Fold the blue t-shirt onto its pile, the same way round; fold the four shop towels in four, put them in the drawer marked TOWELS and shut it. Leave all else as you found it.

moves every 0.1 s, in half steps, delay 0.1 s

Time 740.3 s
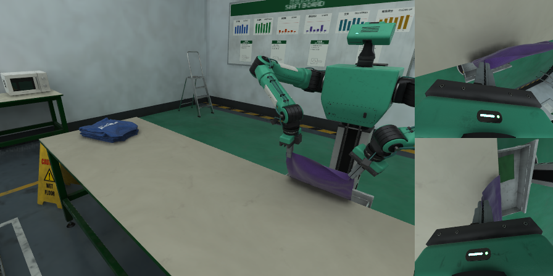C522 R596625494515597516567478570002e574535569 L643626449488590541450458576002e741569430

R454518455496500504500e515524464 L453516454494500506500e452502507
R454518455494500506500e515528464 L454516455494500506500
R456522456494500506500e515534464 L456522456494500506500
R457526458493500507500e514538468 L457526458493498507500
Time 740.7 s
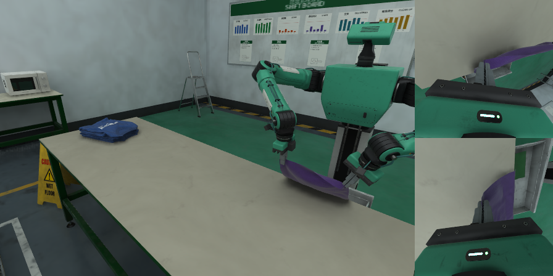C522 R585630482512598513568482571002e577540562 L632630437484591538452459578002e732570431

R459536459487500512500e512534472 L459536459487498512500
R461544462483500517500e512526478 L461546462483500517500
R471544470480500519500e505526487 L470544471480500519500
R479538478478500521500e496526501 L478538480480500519500
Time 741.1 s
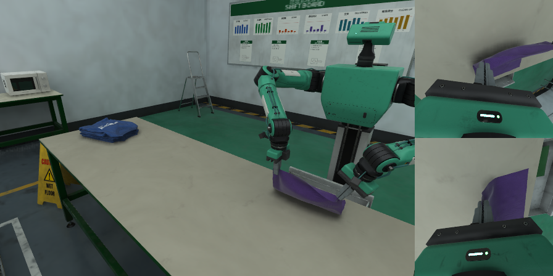C522 R577639474502600502569497572002e579545558 L624640429475593528456463582002e727574433

R486530488480500519500e491522508 L485528487481500521500
R490522493483500517500e493516510 L490522493484498518500
R496512496487500512500 L496512496487498512500
R499506499490500510500 L499508499490500510500
